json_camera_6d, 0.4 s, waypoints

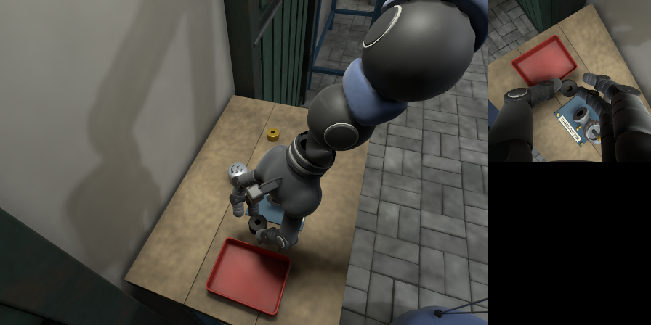R 22 106 530, -34 60 72, -50 -77 40, 32, tips 0 -26 178, 15 33 178, -15 24 181. Camera 599, -8 -61 -79
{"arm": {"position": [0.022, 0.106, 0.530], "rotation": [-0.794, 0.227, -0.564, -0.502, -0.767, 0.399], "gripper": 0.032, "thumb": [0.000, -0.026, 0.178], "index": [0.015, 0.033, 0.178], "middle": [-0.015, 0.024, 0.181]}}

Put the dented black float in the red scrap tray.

{"arm": {"position": [-0.002, 0.176, 0.526], "rotation": [-0.708, 0.293, -0.643, -0.616, -0.701, 0.359], "gripper": 0.017, "thumb": [0.000, -0.021, 0.176], "index": [0.015, 0.033, 0.178], "middle": [-0.015, 0.016, 0.180]}}
